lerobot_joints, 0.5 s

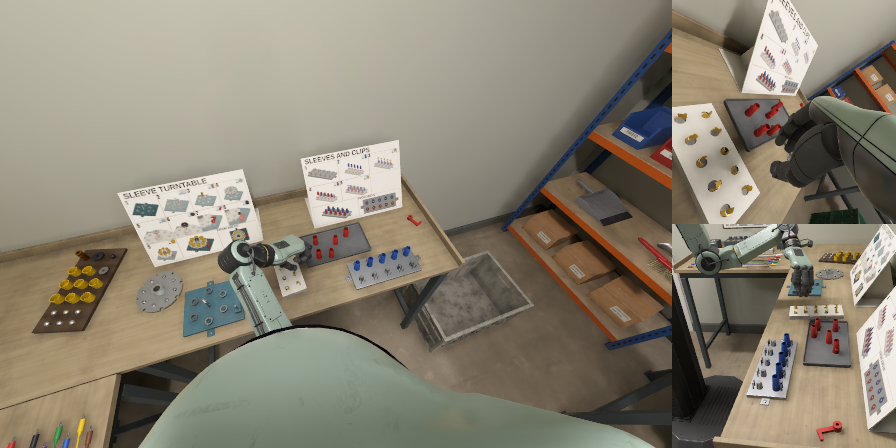R joints -17 9 105 -49 -103 56, 551 -26 123, -8 -23 -97, 52 -84 16, 25, tips 20 34 149, 31 78 150, 8 78 150, -13 48 79. Torso joints 761. Base. Head -17 52. Camera 102 -22 884, 59 -18 -79, -29 -96 0
{"j1.pos": -16.6, "j2.pos": 8.6, "j3.pos": 104.8, "j4.pos": -49.1, "j5.pos": -103.4, "j6.pos": 55.6, "grip.pos": 22, "thumb_x.pos": 19.6, "thumb_y.pos": 33.7, "thumb_z.pos": 148.6, "index_x.pos": 30.8, "index_y.pos": 78.3, "index_z.pos": 149.8, "middle_x.pos": 8.0, "middle_y.pos": 78.2, "middle_z.pos": 149.7, "ring_x.pos": -13.4, "ring_y.pos": 48.3, "ring_z.pos": 79.0, "t1.pos": 761.1, "forward.pos": 0.0, "left.pos": 0.0, "turn_left.pos": 0.0, "pan.pos": -17.1, "tilt.pos": 52.0}

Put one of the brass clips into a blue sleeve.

{"j1.pos": -11.7, "j2.pos": -2.9, "j3.pos": 114.4, "j4.pos": -31.7, "j5.pos": -90.4, "j6.pos": 52.6, "grip.pos": 11, "thumb_x.pos": 19.7, "thumb_y.pos": 40.3, "thumb_z.pos": 148.1, "index_x.pos": 30.8, "index_y.pos": 73.5, "index_z.pos": 149.4, "middle_x.pos": 8.0, "middle_y.pos": 73.6, "middle_z.pos": 149.2, "ring_x.pos": -13.4, "ring_y.pos": 48.3, "ring_z.pos": 78.3, "t1.pos": 761.2, "forward.pos": 0.1, "left.pos": 0.0, "turn_left.pos": 0.0, "pan.pos": -17.1, "tilt.pos": 52.0}
